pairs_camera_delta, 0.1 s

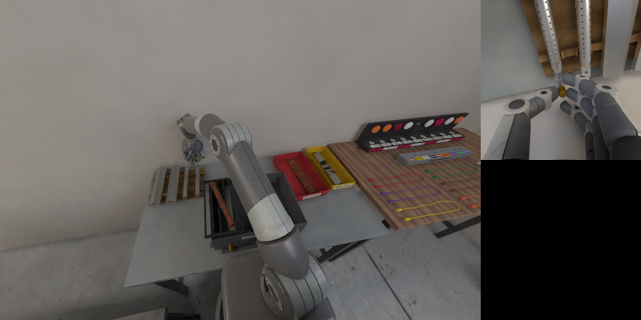R -276 -7 997, -8 59 80, -99 -12 -2, 12, tips 0 -15 175, 30 10 177, 0 19 179, -30 10 176. Base. Camera 788, 0 -70 -72

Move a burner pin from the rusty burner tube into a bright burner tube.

position x=+1 y=+4 z=+4 rotation rx=+0.2 ry=-0.2 rz=+0.1 grip=-12 thumb thumb_x=+0 thumb_y=+4 thumb_z=-1 index index_x=+0 index_y=+0 index_z=+0 middle middle_x=+0 middle_y=-7 middle_z=-3 ring ring_x=+0 ring_y=+1 ring_z=+0 | base forward=+0 left=+0 turn_left=+0.0
